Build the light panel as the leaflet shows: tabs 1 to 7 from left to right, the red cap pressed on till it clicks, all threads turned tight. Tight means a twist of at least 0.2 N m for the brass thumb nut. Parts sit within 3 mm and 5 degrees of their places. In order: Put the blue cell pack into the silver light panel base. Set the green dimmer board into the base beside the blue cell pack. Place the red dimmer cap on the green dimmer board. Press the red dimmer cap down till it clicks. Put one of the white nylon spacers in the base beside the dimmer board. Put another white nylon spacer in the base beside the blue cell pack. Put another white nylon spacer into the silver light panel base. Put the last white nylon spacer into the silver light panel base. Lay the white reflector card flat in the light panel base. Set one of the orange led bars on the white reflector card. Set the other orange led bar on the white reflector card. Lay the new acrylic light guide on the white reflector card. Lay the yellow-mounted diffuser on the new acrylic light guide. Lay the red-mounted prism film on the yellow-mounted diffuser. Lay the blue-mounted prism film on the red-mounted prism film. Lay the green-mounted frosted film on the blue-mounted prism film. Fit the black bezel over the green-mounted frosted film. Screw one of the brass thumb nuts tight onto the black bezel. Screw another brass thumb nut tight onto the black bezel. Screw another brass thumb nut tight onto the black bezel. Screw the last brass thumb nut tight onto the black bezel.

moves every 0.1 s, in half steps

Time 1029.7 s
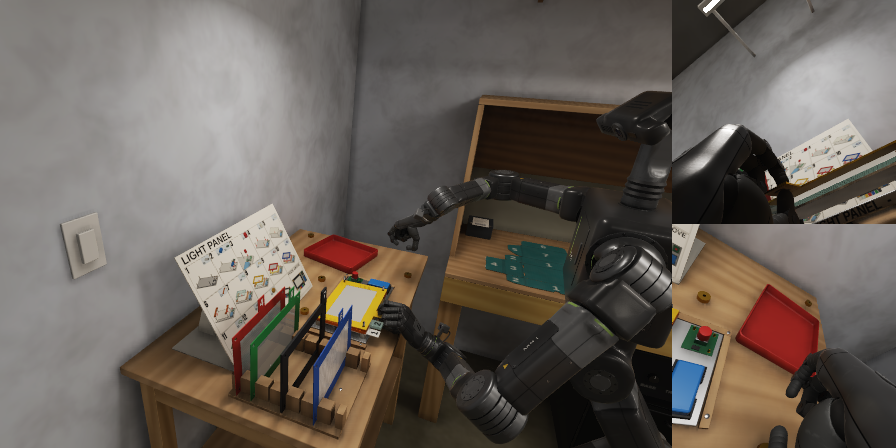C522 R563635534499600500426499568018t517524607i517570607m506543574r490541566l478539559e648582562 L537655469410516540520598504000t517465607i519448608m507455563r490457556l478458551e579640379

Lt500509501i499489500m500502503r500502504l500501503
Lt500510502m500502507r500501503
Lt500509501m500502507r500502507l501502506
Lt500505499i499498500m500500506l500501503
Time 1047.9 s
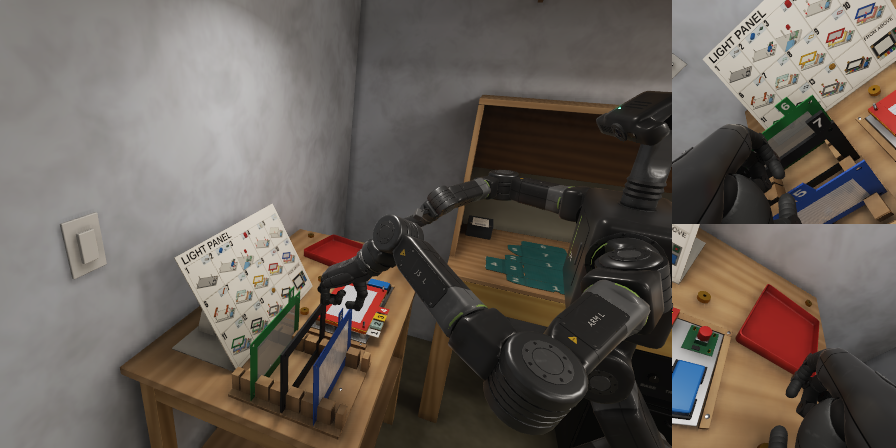C522 R563635534500600501426499568018t517524607i517570607m506543574r490541566l478539559e648582562 L509617418501600500593499464007t518469606i518437608m506456574r490460566l479461560e566587341

hold
hold
L504498501
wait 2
L502510501
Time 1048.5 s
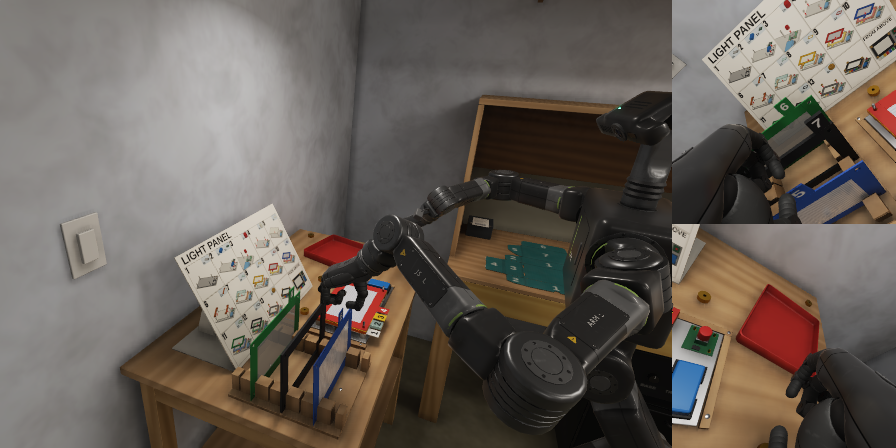C522 R563635534500600501426499568018t517524607i517570607m506543574r490541566l478539559e648582562 L509617418501600500593499464007t518469606i518437608m506456574r490460566l479461560e566587341

L502522501499500502500
L502530501
L504528501
L504528499
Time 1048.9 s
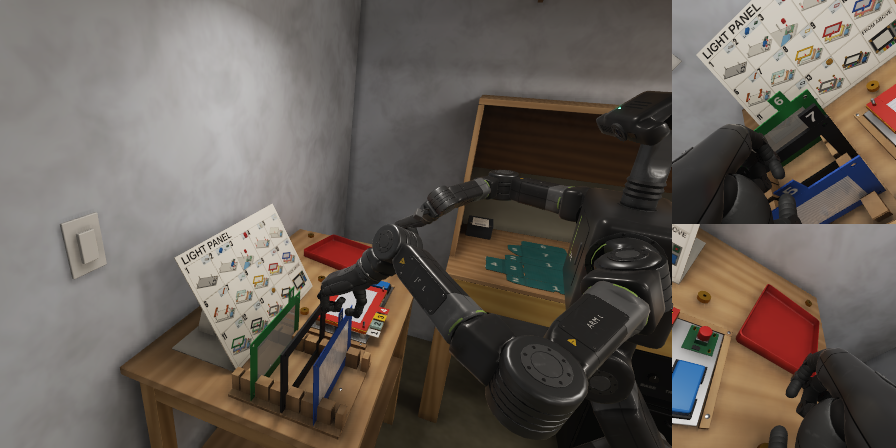C522 R563635534500600501426499568018t517524607i517570607m506543574r490541566l478539559e648582562 L509622419500600500593500464007t518469606i518437608m506456574r490460566l479461560e567589340

L504524501
L502516501
hold
hold
